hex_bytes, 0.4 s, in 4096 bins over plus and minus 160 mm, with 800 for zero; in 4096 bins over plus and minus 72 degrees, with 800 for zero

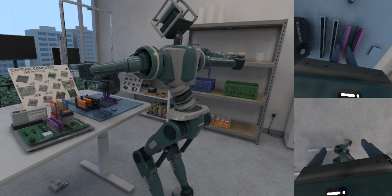R 475 225 1465, -1 100 0, 91 1 -40, 110. L -292 360 1208, -2 100 0, 56 1 83, 20. Base. Camera 413, 1 28 96, 100 -3 0

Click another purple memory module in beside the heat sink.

800800800800800800000800800800800800809FFF800800800
